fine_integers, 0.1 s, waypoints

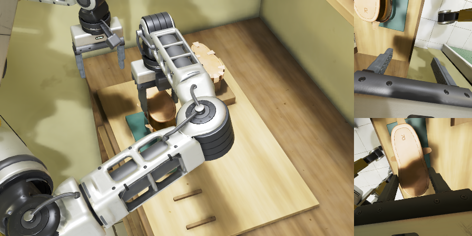R 453 0 175, 0 2 -100, 94 -34 0, 65. L 407 162 198, -1 0 -100, -94 35 1, 85. Base. Camera -57 -660 1004, 44 52 -73, 76 -65 0
45253,-49,17498,-25571,-18040,-189,6496,40697,16186,19810,17898,-25703,-32,8544,0,0,0

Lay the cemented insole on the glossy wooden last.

45333,-112,15297,-25570,-18041,-181,6172,40702,16181,19805,17893,-25699,-39,8544,17,-1,9
